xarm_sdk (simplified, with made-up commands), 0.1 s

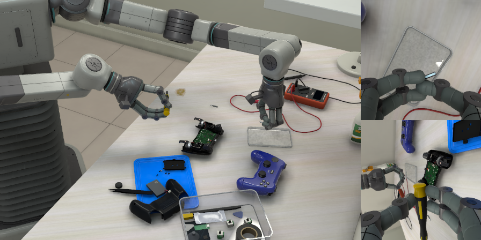R 492 424 877, 34 80 -50, -15 -48 -87, 10, tips 0 -14 144, 12 13 146, -12 13 146. L 570 722 794, 1 0 -100, -100 -3 -1, 0, tips 0 3 128, 12 -3 130, -12 0 128. Camera 1587 58 1738, -74 28 -62, 35 94 1
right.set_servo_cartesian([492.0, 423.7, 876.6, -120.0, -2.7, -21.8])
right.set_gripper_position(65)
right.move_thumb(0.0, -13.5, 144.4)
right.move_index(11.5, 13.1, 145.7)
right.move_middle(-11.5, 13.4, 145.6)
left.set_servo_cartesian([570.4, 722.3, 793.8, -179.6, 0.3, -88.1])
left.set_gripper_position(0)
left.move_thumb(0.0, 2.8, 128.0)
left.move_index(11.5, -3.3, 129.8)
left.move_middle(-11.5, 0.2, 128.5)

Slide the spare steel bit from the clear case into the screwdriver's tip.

right.set_servo_cartesian([492.2, 423.5, 876.3, -120.0, -2.7, -21.8])
right.set_gripper_position(0)
right.move_thumb(0.0, 15.4, 127.4)
right.move_index(11.5, -10.3, 133.8)
right.move_middle(-11.5, -9.7, 134.5)
left.set_servo_cartesian([547.7, 698.9, 810.7, -179.8, -1.1, -101.9])
left.move_thumb(0.0, -12.7, 115.2)
left.move_index(11.5, 11.0, 120.5)
left.move_middle(-11.5, 11.7, 120.5)
